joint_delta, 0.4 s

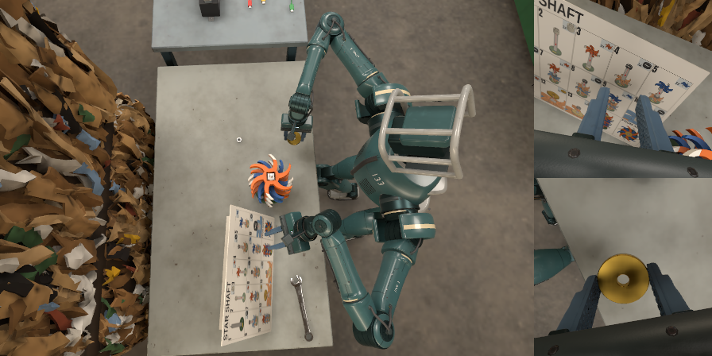R joints 110 59 -104 130 -78 77 -13, 344 -177 130, 2 17 -99, 99 -14 -1, 53. L joints 122 56 -90 125 -104 92 77, 462 225 317, 70 13 -71, 18 -98 0, 31. Torso joints 282. Base. Camera 488 301 1332, -2 -26 -97, -100 6 1

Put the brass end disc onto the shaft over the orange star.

R572437590398644609384490 B500500500
